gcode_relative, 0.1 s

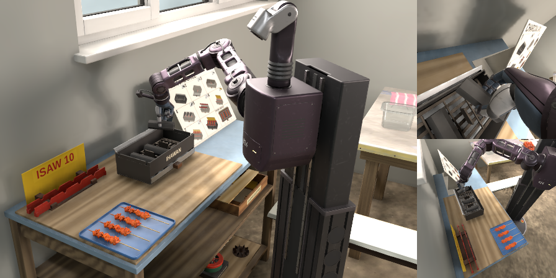R 226 -612 158, 8 14 -99, -49 -86 -16, 27, tips 12 18 105, 20 57 105, 5 58 105, -8 36 47, -18 36 42. Base. Camera 614 998 844, -31 -85 -41, -94 34 2

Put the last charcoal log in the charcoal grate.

G91 G1 X-9.2 Y1.2 Z-7.8 A-0.9 B0.9 C-3.7 S11.8
